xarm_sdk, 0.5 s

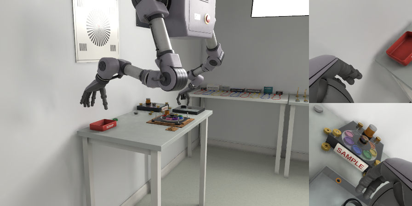R 380 -607 57, 0 0 -100, 99 17 0, 50, tips 15 14 124, 23 79 125, 5 79 125, -11 40 66, -27 38 59. L 310 280 190, 0 0 -100, -100 0 0, 96, tips 15 12 123, 26 -105 124, 5 -107 125, -16 -106 122, -40 -102 103. Base. Camera -664 1054 434, 61 -77 -19, -78 -63 0
right.set_servo_cartesian([379.8, -607.1, 57.0, 180.0, -0.2, 99.9])
right.set_gripper_position(445)
right.move_thumb(15.1, 13.9, 123.9)
right.move_index(23.4, 79.3, 125.3)
right.move_middle(5.0, 78.9, 125.0)
right.move_ring(-11.3, 40.1, 65.8)
right.move_little(-27.1, 37.8, 59.2)
left.set_servo_cartesian([310.1, 279.7, 190.1, -180.0, 0.0, -90.0])
left.set_gripper_position(850)
left.move_thumb(15.0, 12.1, 123.0)
left.move_index(25.9, -105.4, 124.4)
left.move_middle(5.0, -106.7, 125.0)
left.move_ring(-16.1, -106.2, 121.7)
left.move_little(-39.7, -102.0, 103.2)
base.move(0.0, 0.0, 0.0)

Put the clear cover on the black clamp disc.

right.set_servo_cartesian([379.8, -606.5, 41.7, 180.0, -0.2, 99.8])
right.set_gripper_position(444)
right.move_thumb(15.1, 13.8, 123.9)
right.move_index(23.3, 79.5, 125.3)
right.move_middle(5.0, 78.6, 124.9)
right.move_ring(-11.5, 40.4, 65.1)
right.move_little(-27.2, 38.0, 59.3)
left.set_servo_cartesian([310.4, 279.7, 190.2, -180.0, 0.0, -90.0])
left.move_thumb(15.0, 12.0, 123.1)
left.move_middle(5.0, -106.5, 125.1)
left.move_ring(-16.1, -106.3, 121.7)
base.move(-0.1, 0.1, 0.0)
